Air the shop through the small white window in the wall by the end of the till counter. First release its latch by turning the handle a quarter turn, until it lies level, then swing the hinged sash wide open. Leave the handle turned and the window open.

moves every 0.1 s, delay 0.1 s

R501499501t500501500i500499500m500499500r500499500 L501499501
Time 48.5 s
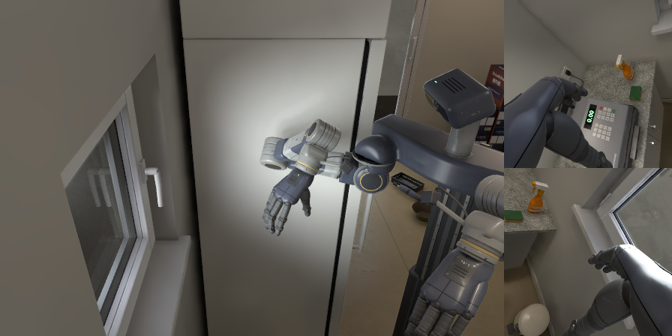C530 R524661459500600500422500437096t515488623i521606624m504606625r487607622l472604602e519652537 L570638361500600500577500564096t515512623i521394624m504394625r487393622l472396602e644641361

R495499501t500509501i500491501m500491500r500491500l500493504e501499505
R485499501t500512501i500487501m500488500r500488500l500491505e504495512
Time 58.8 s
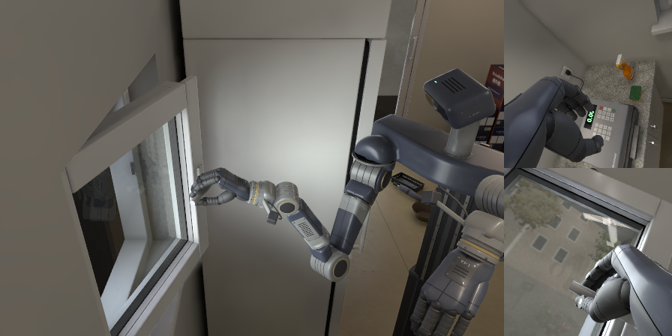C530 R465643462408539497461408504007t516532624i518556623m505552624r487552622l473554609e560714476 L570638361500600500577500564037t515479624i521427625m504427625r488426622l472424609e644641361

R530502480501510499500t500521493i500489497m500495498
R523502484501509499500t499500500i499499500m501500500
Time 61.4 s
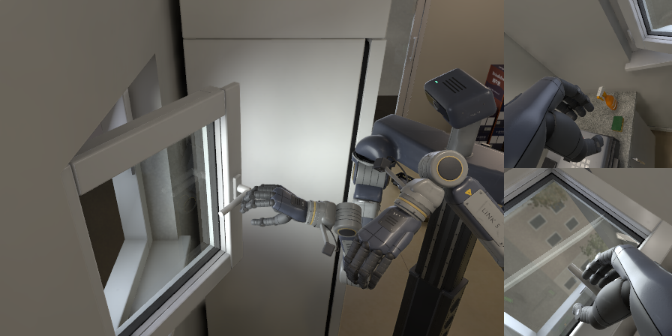C530 R497650451414546524451414487037t515521624i521573625m504573625r487574622l472575609e577718471 L547636393483598495582517555037t515479624i521427625m504427625r488426622l472424609e626636368

R508539507516498492500 L470499543497506509500
R507545508516498492500 L469500543497506509500
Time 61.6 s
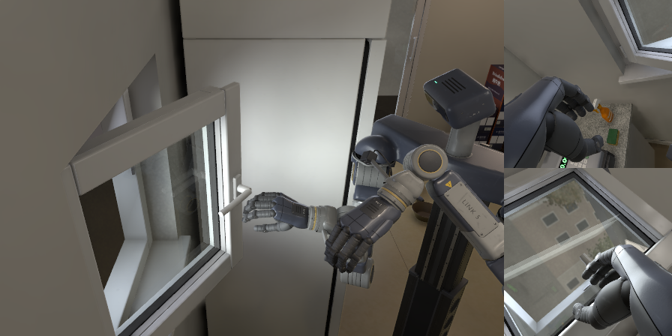C530 R499657451417547528446419476037t515521624i521573625m504573625r487574622l472575609e579721475 L540636402476597494582524551037t515479624i521427625m504427625r488426622l472424609e621635372

R505549508515498493500 L468500542497506510500
R504551508514498493500 L467500542497507511500
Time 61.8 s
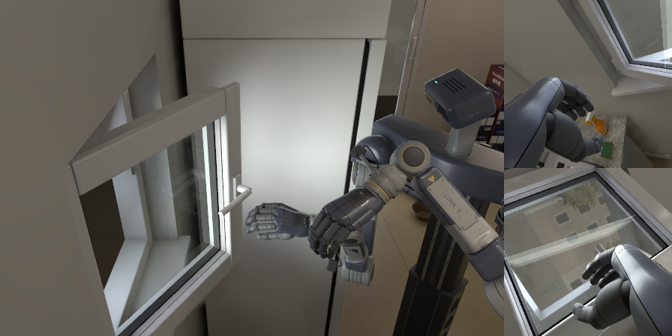C530 R501667453419549533442427465037t515521624i521573625m504573625r487574622l472575609e582725482 L533636412470595493583530547037t515479624i521427625m504427625r488426622l472424609e614636376

R503552508513498494500 L467501541496507513500e480504516
R503552508512498494500 L467501539496508514500e482504516
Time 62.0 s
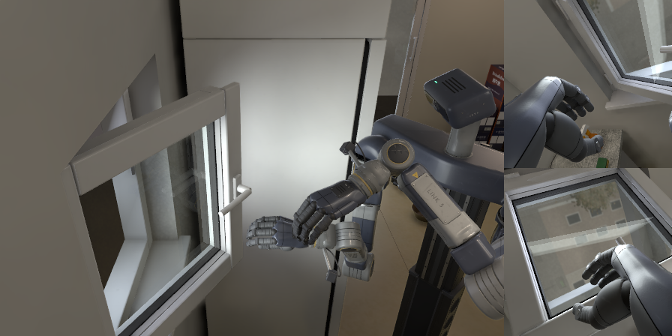C530 R501678455421549537439434457037t515521624i521573625m504573625r487574622l472575609e585729491 L526636421462592493583538542037t515479624i521427625m504427625r488426622l472424609e609637380

R502552508511499495500 L468502538495509514500e483510514
R502552508510499495500 L469504535495509515500e484513513
